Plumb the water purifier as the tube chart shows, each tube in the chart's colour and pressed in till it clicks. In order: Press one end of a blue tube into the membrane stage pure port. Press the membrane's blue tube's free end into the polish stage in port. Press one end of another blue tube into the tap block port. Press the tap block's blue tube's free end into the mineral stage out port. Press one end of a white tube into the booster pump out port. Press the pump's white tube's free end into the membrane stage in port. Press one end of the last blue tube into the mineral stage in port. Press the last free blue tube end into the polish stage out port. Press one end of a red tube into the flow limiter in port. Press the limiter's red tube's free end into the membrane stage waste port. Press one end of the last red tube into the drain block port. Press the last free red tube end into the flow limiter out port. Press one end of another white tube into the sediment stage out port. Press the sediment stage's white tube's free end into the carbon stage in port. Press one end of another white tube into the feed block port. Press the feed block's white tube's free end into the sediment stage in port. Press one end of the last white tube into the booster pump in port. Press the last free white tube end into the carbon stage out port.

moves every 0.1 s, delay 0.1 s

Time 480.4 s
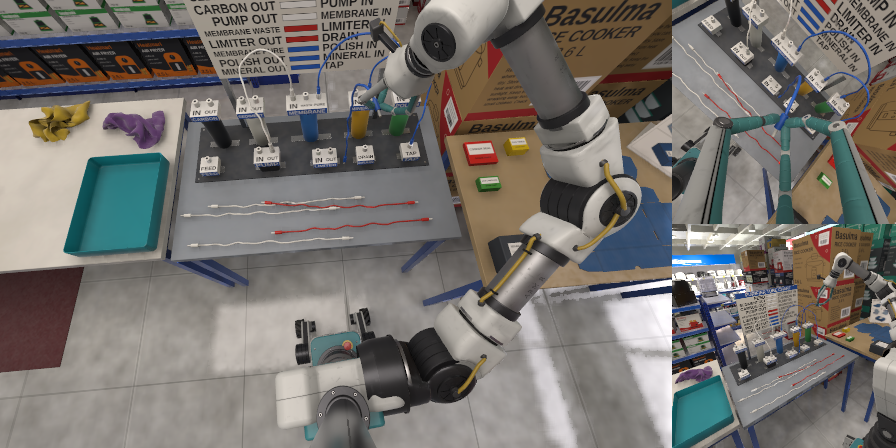C568 R521615366482588543592500539006t500486699i503506697m494506698e597598299

R507496477498482498500
R500498488498482498500m517482490
R494498497498483498500
R490499504498483498500
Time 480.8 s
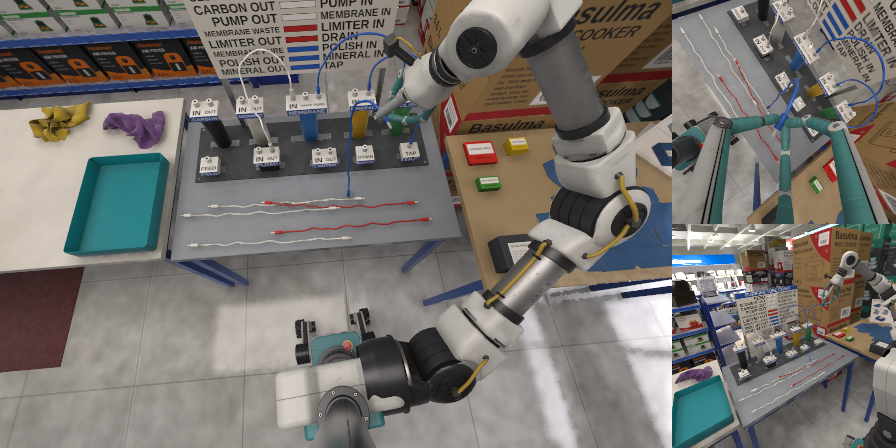C568 R523614359475589537582499557005t500487699i503506697m495506697e603602297

R487500507498483498500
R485500510498483498500
R485500510499484498500
R485500511499484499500e488501510
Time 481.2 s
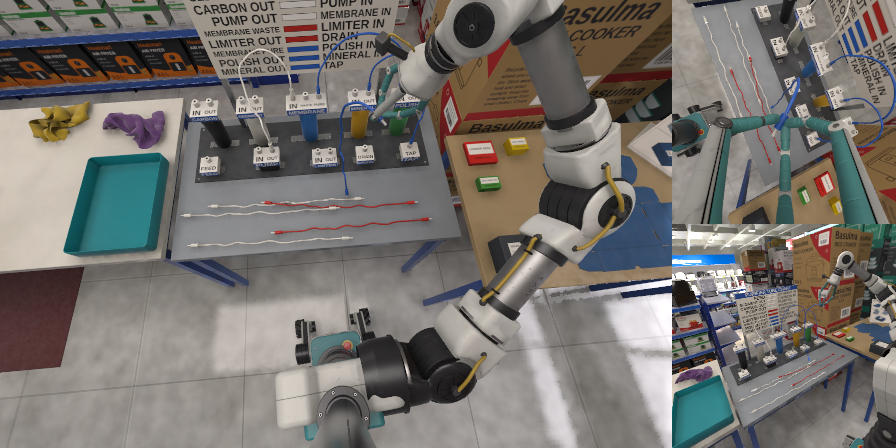C568 R519615361470591530570499572005t500487699i503506697m495506697e600603300

R486500511500484500500
R485500511500484500500
R485500511500483500500
R485500511500483500500
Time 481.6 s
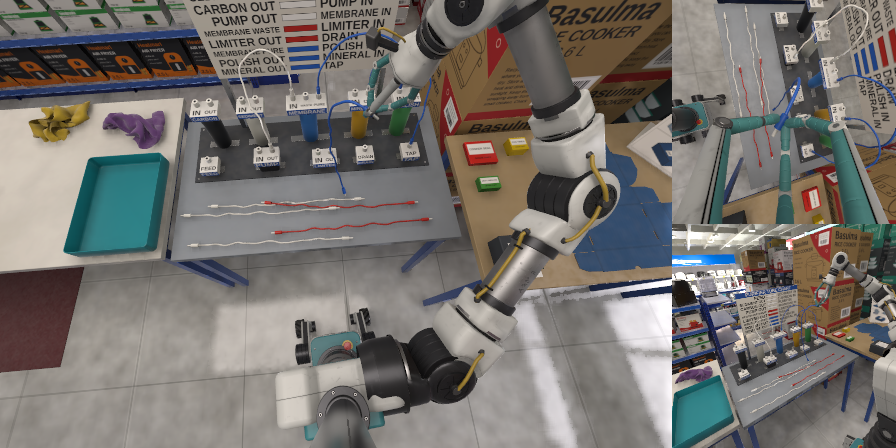C568 R514615364466591523555499583005t500487699i503506697m495506697e595602304

R485500510500483501500
R486501510500484501500
R486501511500484501500
R488503511501483501500
